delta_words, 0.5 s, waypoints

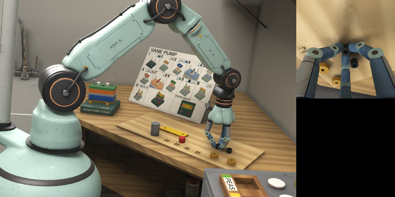R 293 529 1156, 1 100 0, 99 -1 -10, 14, tips 0 -14 147, 13 8 148, -14 8 147. Base. Camera 558, 2 31 95, 100 -7 0

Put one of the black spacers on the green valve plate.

R left 2 up 12 close 14t500517491i479488486m522488486 B500500500
